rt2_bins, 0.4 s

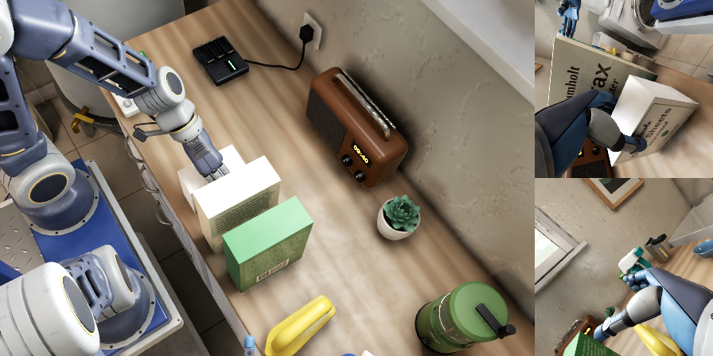R 402 -402 243, 81 57 9, 58 -81 -10, 81, tips 13 -10 103, 18 89 104, 3 90 105, -11 90 102. L 503 -15 94, 30 0 -95, 4 100 1, 56, tips 12 -4 105, 18 -73 105, 3 -73 105, -11 -73 102. Camera 322 -438 964, 27 36 -89, 84 -55 4

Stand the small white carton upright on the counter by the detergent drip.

0 128 128 128 128 128 128 0 128 128 128 128 128 128 128 128 128 128 128 128 128 128 130 128 128 128 0 128 141 127 128 116 128 128 116 128 128 118 128
